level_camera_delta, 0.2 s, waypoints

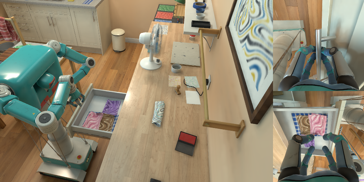R -400 973 913, 13 99 7, -54 2 84, 34, tips 0 -24 123, 24 0 123, 0 24 123, -24 0 123. L -491 1225 1123, 35 93 -7, 79 -26 55, 11, tips 0 11 123, 12 0 123, 0 -14 123, -14 0 123. Base. Camera 2011, 0 69 73, 100 1 0

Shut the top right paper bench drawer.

R500500500500500500499t500500500i500500500m500500500r501500500 L500500500500500500492t500495500i494500500m500504500r505500500 B500500500
